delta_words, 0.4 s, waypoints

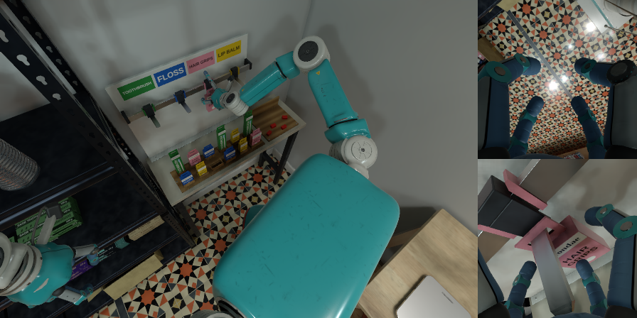R -109 695 745, -52 48 71, 28 88 -39, 126, tips 0 -102 102, 43 0 124, 0 39 123, -43 0 124. L -289 460 26, -1 100 0, 66 0 75, 48, tips 0 31 123, 30 0 124, 0 -30 124, -30 0 124. Base. Camera 976, 1 86 52, 100 -1 0

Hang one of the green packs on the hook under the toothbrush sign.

R right 5 near 8 close 1t500502502i497500499m500501500r503500499 L right 0 open 1t500500500i500500500m500500500r500500500 B500500500
